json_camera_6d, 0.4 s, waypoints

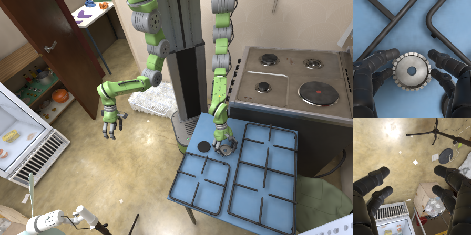R -344 83 1013, -6 84 54, -17 53 -83, 69, tips 18 -43 147, 18 42 147, -18 42 147, -18 -42 147. L 269 178 992, 28 86 42, -94 34 -9, 43, tips 18 31 145, 18 -28 145, -18 -40 146, -18 40 146. Base. Camera 1659, -16 -62 -76
{"right": {"position": [-0.344, 0.083, 1.013], "rotation": [0.984, 0.143, -0.106, -0.166, 0.529, -0.832], "gripper": 0.069, "thumb": [0.018, -0.043, 0.147], "index": [0.018, 0.042, 0.147], "middle": [-0.018, 0.042, 0.147], "ring": [-0.018, -0.042, 0.147]}, "left": {"position": [0.269, 0.178, 0.992], "rotation": [0.219, 0.368, -0.904, -0.935, 0.343, -0.087], "gripper": 0.043, "thumb": [0.018, 0.031, 0.145], "index": [0.018, -0.028, 0.145], "middle": [-0.018, -0.040, 0.146], "ring": [-0.018, 0.040, 0.146]}, "base": [0.000, 0.000, 0.000]}

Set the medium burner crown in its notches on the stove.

{"right": {"position": [-0.344, 0.083, 1.013], "rotation": [0.984, 0.143, -0.105, -0.166, 0.528, -0.833], "gripper": 0.070, "thumb": [0.018, -0.043, 0.146], "index": [0.018, 0.043, 0.147], "middle": [-0.018, 0.043, 0.147], "ring": [-0.018, -0.043, 0.147]}, "left": {"position": [0.262, 0.147, 0.953], "rotation": [0.219, 0.367, -0.904, -0.935, 0.343, -0.087], "gripper": 0.042, "thumb": [0.018, 0.031, 0.145], "index": [0.018, -0.028, 0.145], "middle": [-0.018, -0.027, 0.145], "ring": [-0.018, 0.027, 0.144]}, "base": [0.000, 0.000, 0.000]}
